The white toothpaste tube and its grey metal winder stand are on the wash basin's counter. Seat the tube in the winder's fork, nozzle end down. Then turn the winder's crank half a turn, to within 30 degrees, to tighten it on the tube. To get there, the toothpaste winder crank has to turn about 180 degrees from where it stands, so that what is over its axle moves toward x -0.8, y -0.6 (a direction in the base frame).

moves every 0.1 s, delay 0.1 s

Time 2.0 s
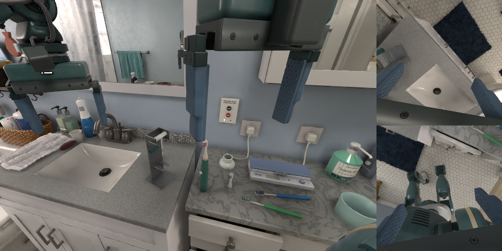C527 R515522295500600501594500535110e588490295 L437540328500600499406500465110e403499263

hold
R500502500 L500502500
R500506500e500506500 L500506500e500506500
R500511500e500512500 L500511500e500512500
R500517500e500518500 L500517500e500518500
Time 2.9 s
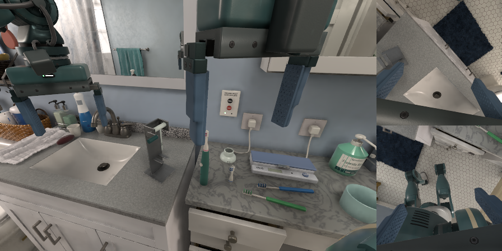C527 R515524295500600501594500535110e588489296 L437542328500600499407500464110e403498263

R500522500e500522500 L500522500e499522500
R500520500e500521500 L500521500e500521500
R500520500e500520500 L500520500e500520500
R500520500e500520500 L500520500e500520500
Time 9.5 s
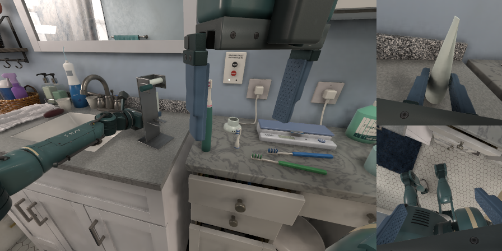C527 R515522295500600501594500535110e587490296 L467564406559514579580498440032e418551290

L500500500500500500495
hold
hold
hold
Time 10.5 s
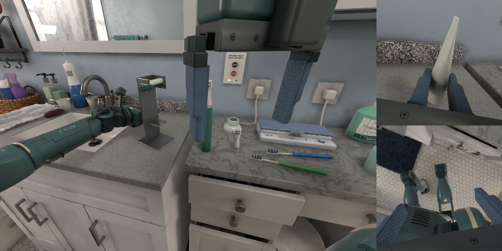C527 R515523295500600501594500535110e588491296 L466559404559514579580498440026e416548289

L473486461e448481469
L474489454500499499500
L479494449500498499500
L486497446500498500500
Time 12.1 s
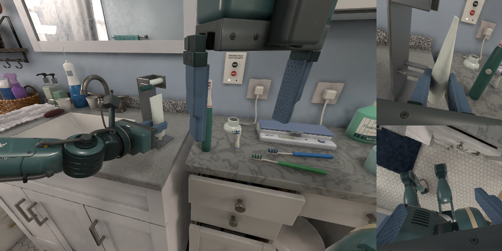C527 R515522295500600501594500535110e587490296 L481551357549514586587498450026e393520270

L510496520
L508497515
L504498508
hold
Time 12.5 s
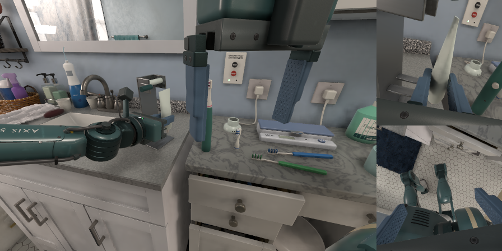C527 R515522295500600501594500535110e587490296 L485549365549514586587498450026e400520275

hold
L500500500
L500500501501499500500
L497497503
L494494506501499500500
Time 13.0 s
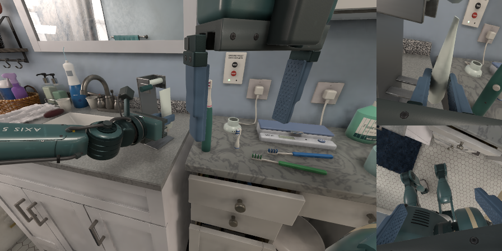C527 R515522295500600501594500535110e588490296 L485549365549514586587498451026e400520275

L490494508
L488498508
L488501508
L488501508
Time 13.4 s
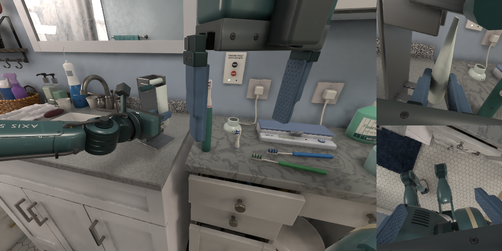C527 R515522295500600501594500535110e587490296 L482547368548513587587499451026e399520275

L490501506
L492501505
L496501503
hold
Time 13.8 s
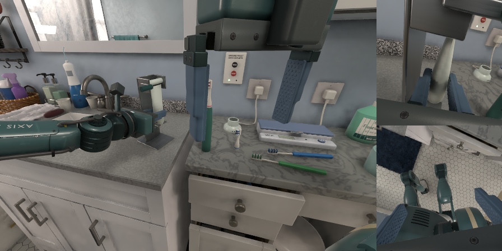C527 R515522295500600501594500535110e588490296 L478548371548513587587499451026e398522274

hold
L500501500500500500511
hold
hold
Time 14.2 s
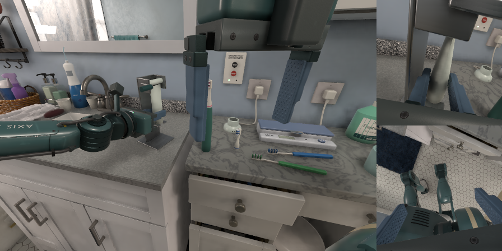C527 R515522295500600501594500535110e588490296 L477548371548513587587499452033e398522274

hold
L499499498
L495499491
L490498482499500499500
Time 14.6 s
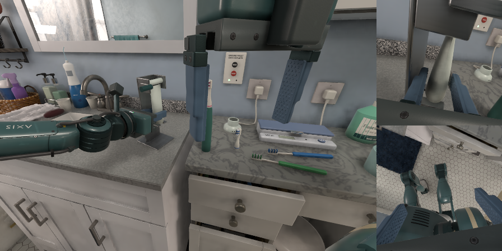C527 R515522295500600501594500535110e587490296 L477548370548513587587499451037e397522274

L485496475497499495500
L483494471494499489500
L483492470490500481500
L483490472487500474500
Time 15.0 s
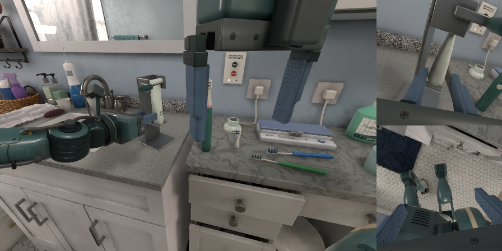C527 R515522295500600501594500535110e587490296 L471546359549513586587486453037e390521266

L485488475485499470500
L487487479485499470495
L491486485485499471500
L494485490485499470500
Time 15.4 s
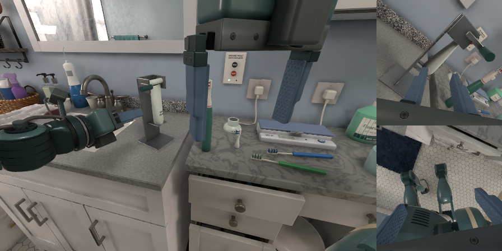C527 R515522295500600501594500535110e588490296 L464541349553510584572443461033e379527256

L498483495485499470497
L500482499485499470500
L502481503485499471500
L503482505485499471500
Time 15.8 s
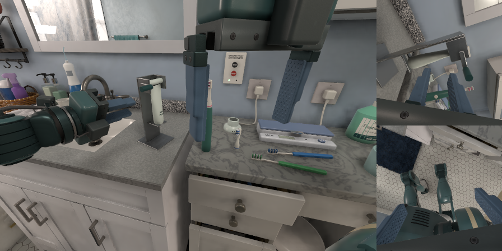C527 R515522295500600501594500535110e588490296 L463533348556506583540411479029e376531253

L504482505486499473500
L504484504488499476500
L503488503491499482500
L502493502494500488500
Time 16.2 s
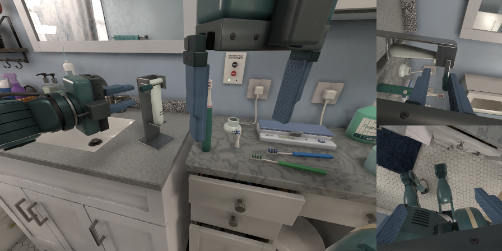C527 R515522295500600501594500535110e587490296 L465526349557501582505400498029e377534255

L501496501497500494500
hold
hold
hold
L504498505501500501497
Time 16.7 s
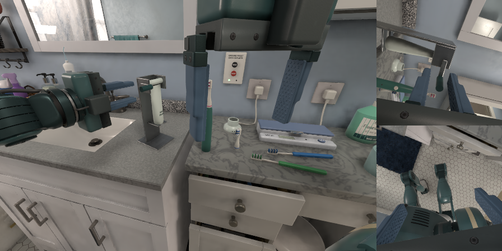C527 R515522295500600501594500535110e587490296 L465524350557500582497400503029e378536256

L508497510502500501500
L511496514502500501500
L511497514502500501500
L509498513
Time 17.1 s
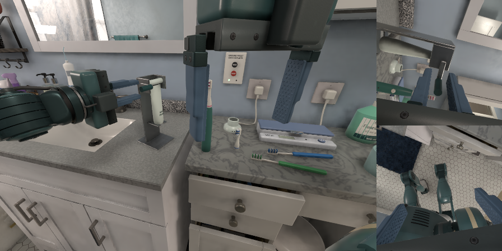C527 R515522295500600501594500535110e587490296 L468523353557499582498400501026e380536260

L508500512
L507500510
L506500508
L503500505
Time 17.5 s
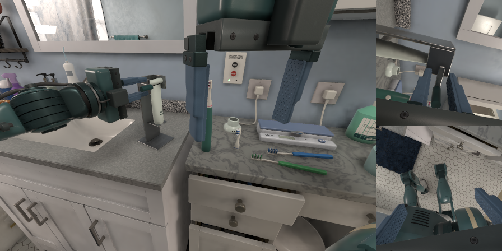C527 R515522295500600501594500535110e587490296 L471523358557499582498400499026e384536265

hold
hold
L500500500500500501475
hold
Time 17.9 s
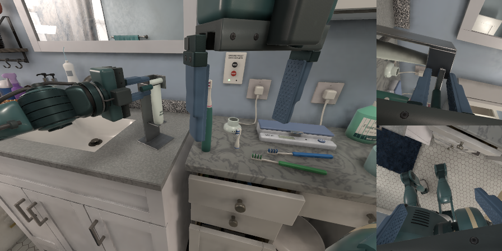C527 R515522295500600501594500535110e587490296 L472523360557498582498400499026e385536266

hold
hold
hold
hold
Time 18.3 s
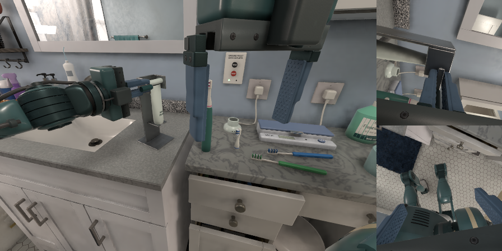C527 R515522295500600501594500535110e587490296 L472523360557499582499400499010e385535266

hold
hold
L500503500
L500505500500500501500
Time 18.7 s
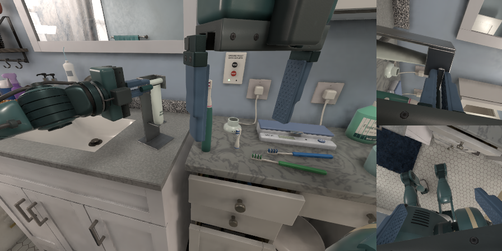C527 R515522295500600501594500535110e587490296 L472523360557498582499400499009e385535266

L499506500504500507500
L499508500509500515500
L499509501514500524500
L499509502518500530500
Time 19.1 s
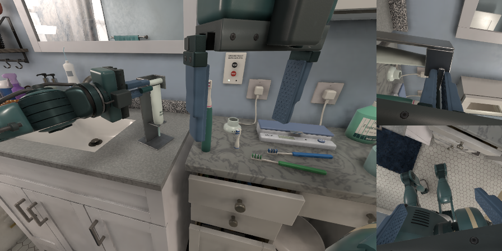C527 R515522295500600501594500535110e587490296 L472523360557497582508401491009e385535266

L498508502521499534500
L497507502522499535500
L497506502522500535500
L497505502522500535500
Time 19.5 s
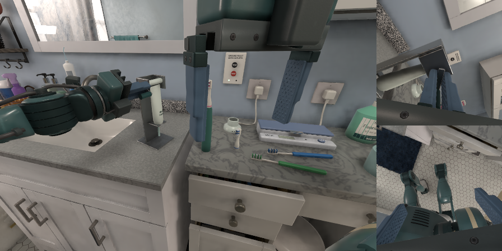C527 R515522295500600501594500535110e587490296 L472525360556498583550421464009e385530265

L497504502522500535500
L497503502522500534500
L497502502522500535500
L497501502523500535500
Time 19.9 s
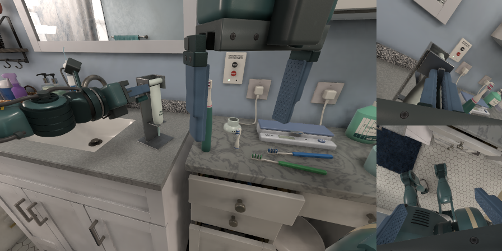C527 R515522295500600501594500535110e587490296 L471526361557498582578468446009e386524264

L497500501523500535500
L497499501523500535500
L498499501523500535500
L498498501523500534500
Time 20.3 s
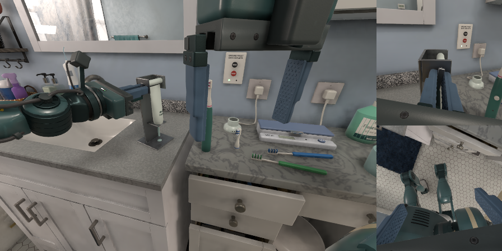C527 R515522295500600501594500535110e587490296 L470526361557499582580527446009e387518262

L498497501523500534500
L498497501523500533500
L499497501523500534500
L499496501522499533500
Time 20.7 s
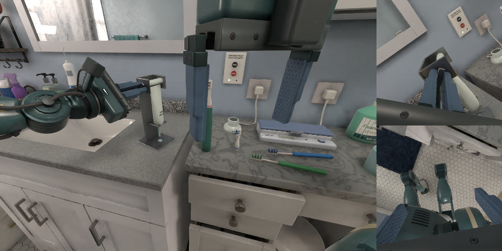C527 R515522295500600501594500535110e587490296 L469526362557499582554576464009e389513261

L499496501521499531500
L499497500519500527500
L499497500515500521500
L499498500511500515500
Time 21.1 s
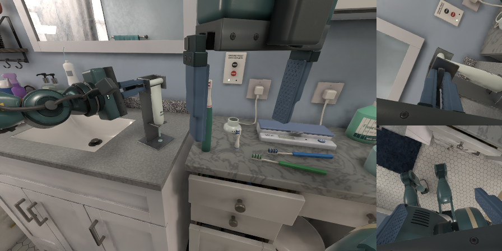C527 R515522295500600501594500535110e587490296 L468525362557499582514599491009e393506260

L500499500506500508500
L500500500502500503500
L500500500
hold
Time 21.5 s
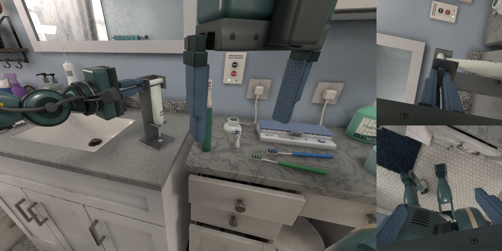C527 R515522295500600501594500535110e588490296 L468524362557499582500600502009e394504259

L500500500500500500540
L500498500500500500540
L500496500500500500540
L500496500500500499540
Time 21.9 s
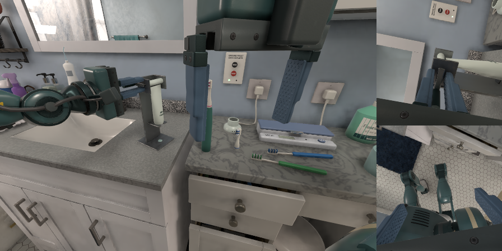C527 R515522295500600501594500535110e587490296 L468524362557499582499600501021e394504259

L499497499500500499540
L495498492500500500540
L490499484500500500540
L485500478500500500540
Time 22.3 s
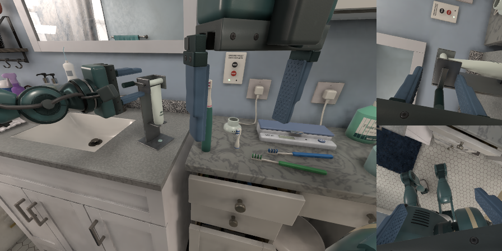C527 R515522295500600500594500535110e587490296 L468523361557499582500600501057e394503257

L482501475500500500540
L482500474500500500535
L484500474
L487500480
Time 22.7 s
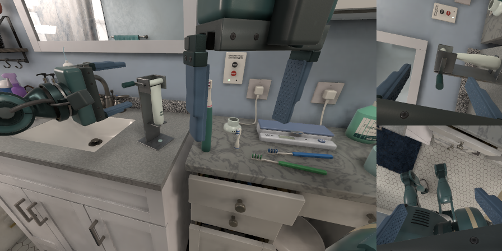C527 R515522295500600501594500535110e588490296 L461523351557499582500600501093e387504248

L491500486
L496500493
hold
hold
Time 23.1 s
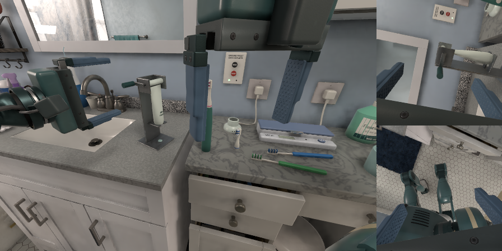C527 R515522295500600501594500535110e588490296 L457523344557499582500600502110e382505241

hold
hold
hold
hold
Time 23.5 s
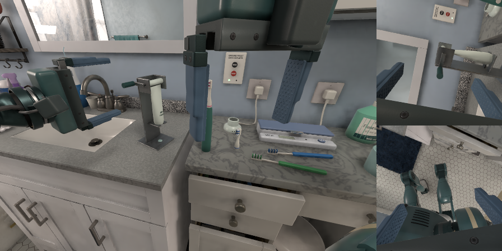C527 R515522295500600501594500535110e587490296 L457523344557499582500600502110e382505241

hold
hold
hold
hold
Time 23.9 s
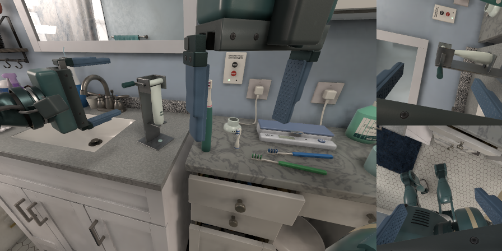C527 R515522295500600501594500535110e587490296 L457523345557499582500600502110e382505241

done
